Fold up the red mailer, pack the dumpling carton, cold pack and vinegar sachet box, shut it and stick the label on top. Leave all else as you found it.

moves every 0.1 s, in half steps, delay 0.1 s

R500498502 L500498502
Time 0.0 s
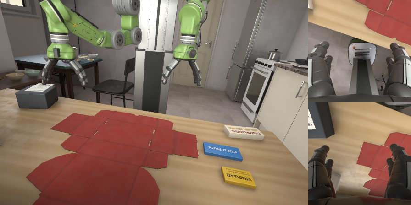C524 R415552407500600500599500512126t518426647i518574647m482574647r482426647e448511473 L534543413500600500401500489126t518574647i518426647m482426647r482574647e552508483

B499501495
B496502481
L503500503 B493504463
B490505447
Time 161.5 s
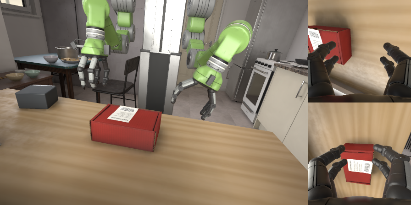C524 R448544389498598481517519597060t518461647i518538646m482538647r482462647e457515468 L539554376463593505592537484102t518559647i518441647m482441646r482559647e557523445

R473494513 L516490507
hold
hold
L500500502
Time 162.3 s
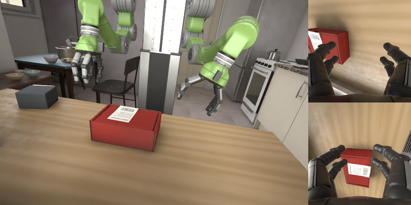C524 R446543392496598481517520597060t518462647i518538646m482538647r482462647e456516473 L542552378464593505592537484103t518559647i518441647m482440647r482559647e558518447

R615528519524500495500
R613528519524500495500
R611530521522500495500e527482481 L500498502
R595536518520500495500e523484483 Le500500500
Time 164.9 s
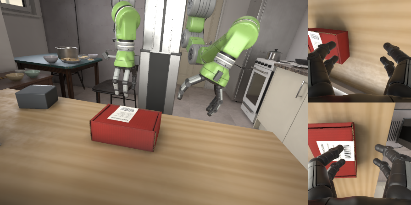C524 R475551397500600500517500599067t518458647i518541646m482540647r482457647e463511470 L543552378464593505592537484103t518559647i518441647m482440647r482559647e558518447

R371470482476500505500
R371470484476500505500
R399476489480500505500
R448486496488500505500
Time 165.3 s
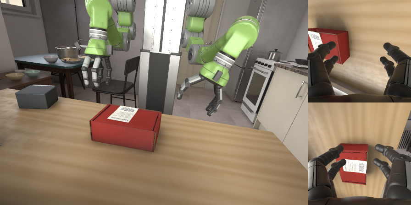C524 R449544393498599483517517597066t518458647i518541646m482540647r482459646e457512474 L542552378464593505592537484103t518559647i518441647m482440647r482559647e558518447

hold
hold
R502500500
hold
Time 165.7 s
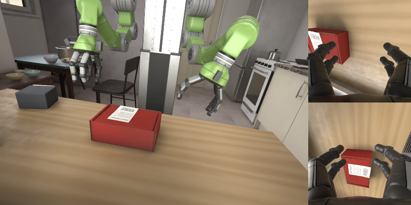C524 R442543392496598478516522596066t518458647i518541646m482540647r482459646e456513475 L542552378464593505592537484103t518559647i518441647m482440647r482559647e558518447

hold
hold
hold
hold
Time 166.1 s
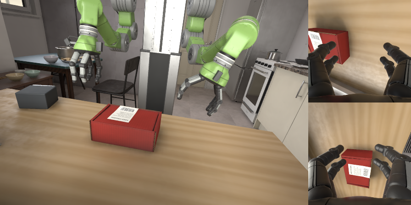C524 R442543392496598478517522596066t518458647i518541646m482540647r482459646e456513475 L542552378464593505592537484103t518559647i518441647m482440647r482559647e558518447

hold
hold
hold
hold
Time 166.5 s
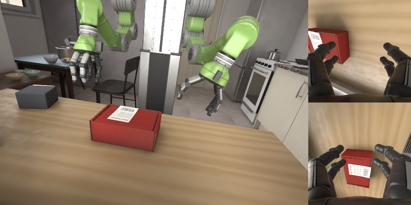C524 R443543392496598478517522596066t518458647i518541646m482540647r482459646e456513475 L542552378464593505592537484103t518559647i518441647m482440647r482559647e558518447

done
